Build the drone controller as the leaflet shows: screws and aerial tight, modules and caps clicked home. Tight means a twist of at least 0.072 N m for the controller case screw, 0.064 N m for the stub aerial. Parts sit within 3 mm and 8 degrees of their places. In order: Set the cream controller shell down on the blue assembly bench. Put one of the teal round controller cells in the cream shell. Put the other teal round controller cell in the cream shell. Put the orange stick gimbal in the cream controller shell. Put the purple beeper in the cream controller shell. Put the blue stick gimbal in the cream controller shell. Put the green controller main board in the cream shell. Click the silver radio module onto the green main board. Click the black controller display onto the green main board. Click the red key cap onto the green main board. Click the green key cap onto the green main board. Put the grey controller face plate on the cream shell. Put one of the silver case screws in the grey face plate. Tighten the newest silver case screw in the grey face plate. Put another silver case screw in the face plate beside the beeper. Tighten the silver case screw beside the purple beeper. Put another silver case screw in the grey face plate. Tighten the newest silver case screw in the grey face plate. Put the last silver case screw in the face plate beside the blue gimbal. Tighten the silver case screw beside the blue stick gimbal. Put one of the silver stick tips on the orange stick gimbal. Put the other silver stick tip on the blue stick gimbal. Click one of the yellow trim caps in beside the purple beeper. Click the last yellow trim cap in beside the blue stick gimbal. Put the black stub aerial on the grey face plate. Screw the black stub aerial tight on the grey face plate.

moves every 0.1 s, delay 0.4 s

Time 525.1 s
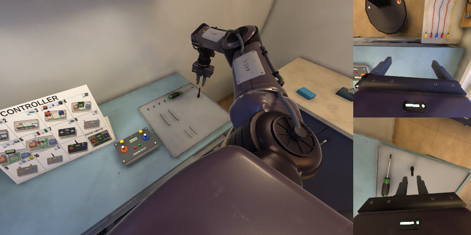C552 R533636421501600500587500452025e544547348 L398607230500600500415500447110e394525158 E454552

hold
hold
hold
hold
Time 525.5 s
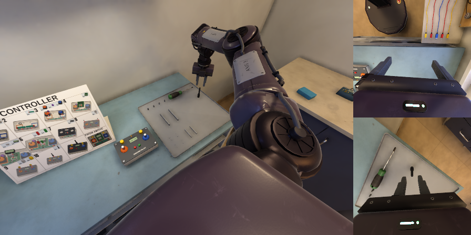C552 R533636421501600500597499476031e544547348 L398607230500600500415500447110e394525158 E454552

R500507498500500500496
R500517498
R500526499e489519501
R500530499e486525501
R501530499501500501500e487527500
R501528499e487524499
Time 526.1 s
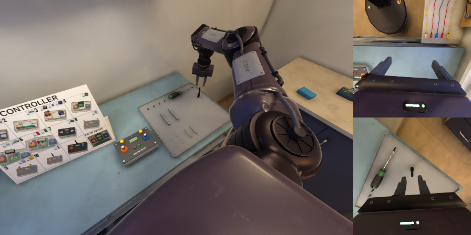C552 R533637421501600500597499476031e543548348 L398607230500600500415500447110e394525158 E454552

R501522498
R500514497
R500506497
hold
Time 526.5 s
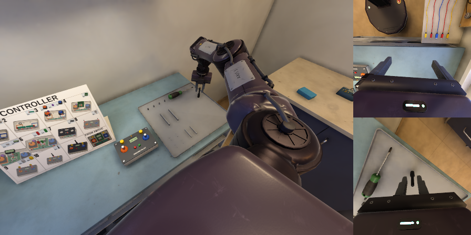C552 R533651421500600500597500476027e539558348 L398607230500600500415500447110e394525158 E454552

hold
R500498498500499500474
hold
hold
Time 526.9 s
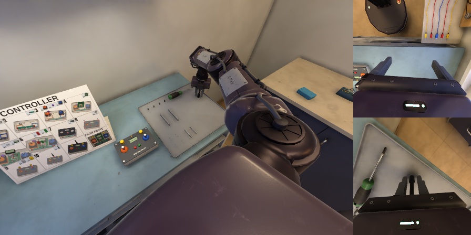C552 R533658421500600500597500476027e536563348 L398607230500600500415500447110e394525158 E454552

hold
hold
hold
hold
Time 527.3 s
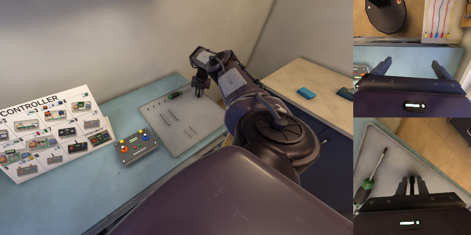C552 R533658421500600500597500476027e536563348 L398607230500600500415500447110e394525158 E454552

hold
R500489497
R498479496500498500500
R491471490500492500500
R482468481500483500500
R472473471500471500500
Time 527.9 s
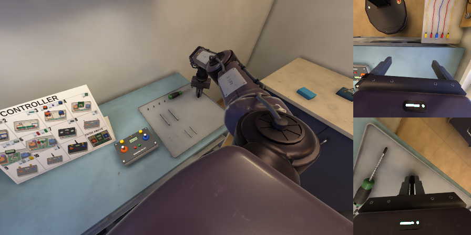C552 R533658421500600500597500476014e536563348 L398607230500600500415500447110e394525158 E454552

R462483463500462500500
R456492460500457500500
R454497459499455500500
R454499459499455500500e493490501
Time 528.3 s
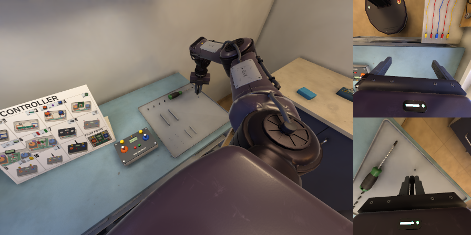C552 R529647417500600500600500490014e546553348 L398607230500600500415500447110e394525158 E454552

R454500459500455500500
R454499458500455500500
R455499458499455500500
R455499459499456500500
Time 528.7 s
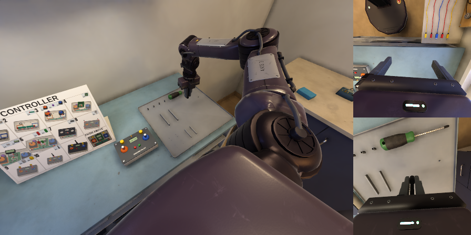C552 R510643401500600501586500552014e554547346 L397607230500600500415500447110e393525158 E454552

R455499460500456500500
R456499460500455500500
R455499460500455500500
R455499459499456500500e461498500
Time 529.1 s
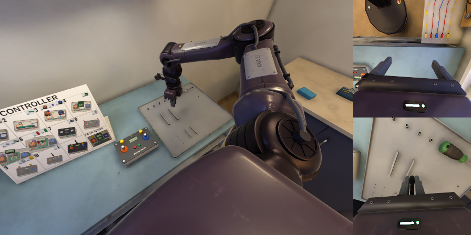C552 R490642383500600500532500595014e548543347 L398607230500600500415500447110e394525158 E454552

R456499459499456500500
R456499460500455501500
R457500461500456501500
R461501465500461500500
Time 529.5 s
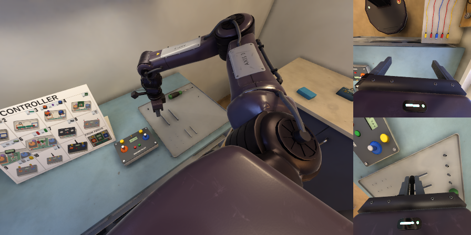C552 R470642366500600501463499593014e534540348 L398607230500600500415500447110e394525158 E454552

R468502472500468500500
R481506483500480500500
R494509493500491500500
R500506498
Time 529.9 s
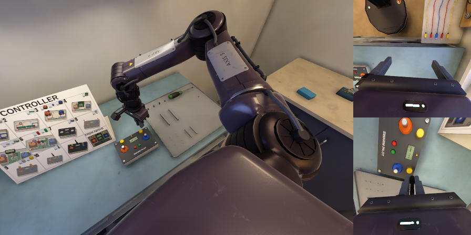C551 R450643348500600500413500548014e516538346 L398607230500600500415500447110e394525158 E454552

hold
hold
hold
hold
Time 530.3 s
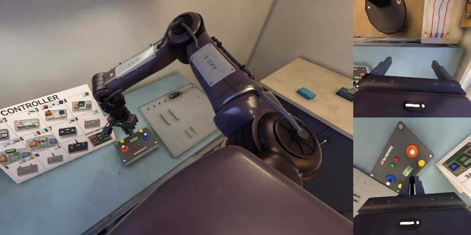C551 R440645340501600501401501517014e505539343 L398607230500600500415500447110e395525158 E454552

hold
R502500501
R503500502
hold
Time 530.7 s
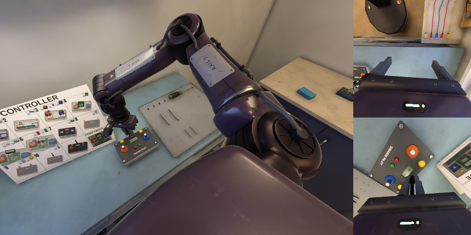C551 R440646339500600500401500517014e505539343 L398607230500600500415500447110e394525158 E454552

hold
hold
R500503501
R500506502499500501500
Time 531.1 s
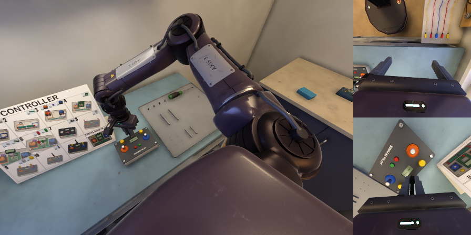C551 R441646340500600500401500517014e505539343 L398607230500600500415500447110e394525158 E454552

R501507501
R501506500
R501506500
hold
hold
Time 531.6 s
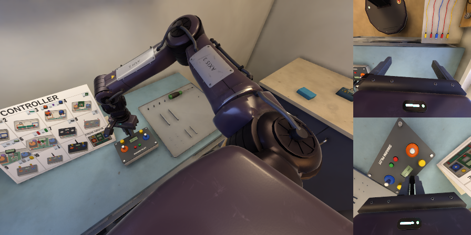C551 R440648340500600500401500517014e505540343 L398607230500600500415500447110e394525158 E454552

hold
hold
R501501500500503500500
R501502500500523500500
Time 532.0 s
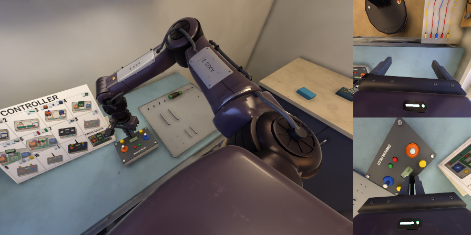C551 R440649341500600500401500517014e504541343 L398607231500600500415500447110e394525159 E454552

R501502501500544500500
R501502501500553500500
R501502501500555500500
R501501500500556500500
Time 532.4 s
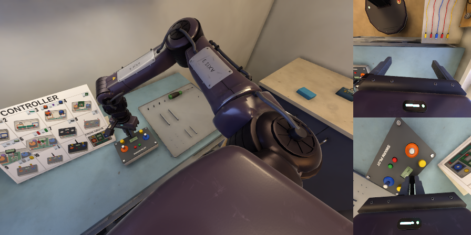C551 R440649341500600500403500524014e504541343 L398607231500600500415500447110e394525159 E454552

R501501500500556500500
R502501500499555500500e502512502
R502501500499555500500
R502501499500555500500
